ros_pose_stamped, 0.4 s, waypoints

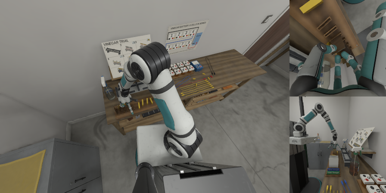R 426 322 111, -4 14 -99, -24 96 15, 20, tips 0 -18 147, 113 -37 129, 11 15 147, -11 14 146, -109 -35 133. Base. Head -5 58. Camera 10 183 891, 52 -5 -85, -9 -100 0
pose: {position: {x: 0.4260, y: 0.3225, z: 0.1109}, orientation: {x: 0.123, y: -0.990, z: -0.074, w: 0.011}}
gripper: {position: 0.0202}
thumb: {thumb_x: 0.0000, thumb_y: -0.0183, thumb_z: 0.1467}
index: {index_x: 0.1126, index_y: -0.0369, index_z: 0.1293}
middle: {middle_x: 0.0111, middle_y: 0.0146, middle_z: 0.1466}
ring: {ring_x: -0.0106, ring_y: 0.0142, ring_z: 0.1464}
little: {little_x: -0.1090, little_y: -0.0351, little_z: 0.1328}
base: {forward: 0.0000, left: 0.0000, turn_left: 0.000}
head: {pan: -0.088, tilt: 1.016}

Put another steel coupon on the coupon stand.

pose: {position: {x: 0.4260, y: 0.3225, z: 0.0929}, orientation: {x: 0.121, y: -0.990, z: -0.076, w: 0.010}}
gripper: {position: 0.0204}
thumb: {thumb_x: 0.0000, thumb_y: -0.0178, thumb_z: 0.1460}
index: {index_x: 0.1122, index_y: -0.0367, index_z: 0.1295}
middle: {middle_x: 0.0114, middle_y: 0.0149, middle_z: 0.1470}
ring: {ring_x: -0.0106, ring_y: 0.0133, ring_z: 0.1466}
little: {little_x: -0.1124, little_y: -0.0363, little_z: 0.1291}
base: {forward: -0.0004, left: -0.0009, turn_left: 0.000}
